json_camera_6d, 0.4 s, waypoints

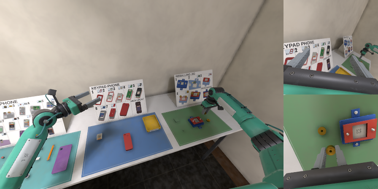R 516 146 840, 1 78 63, -96 17 -20, 25. L -270 10 559, 63 -43 65, 78 28 -57, 110. Base. Camera 1525, 0 -78 -63
{"right": {"position": [0.516, 0.146, 0.840], "rotation": [0.268, 0.603, -0.751, -0.963, 0.173, -0.204], "gripper": 0.025}, "left": {"position": [-0.270, 0.010, 0.559], "rotation": [-0.063, -0.859, -0.507, 0.775, 0.278, -0.567], "gripper": 0.110}, "base": [0.000, 0.000, 0.000]}

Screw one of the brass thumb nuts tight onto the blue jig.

{"right": {"position": [0.501, 0.148, 0.822], "rotation": [0.910, 0.255, -0.326, -0.414, 0.573, -0.707], "gripper": 0.021}, "left": {"position": [-0.271, 0.010, 0.560], "rotation": [-0.064, -0.859, -0.508, 0.775, 0.278, -0.567], "gripper": 0.110}, "base": [0.000, 0.000, -0.001]}
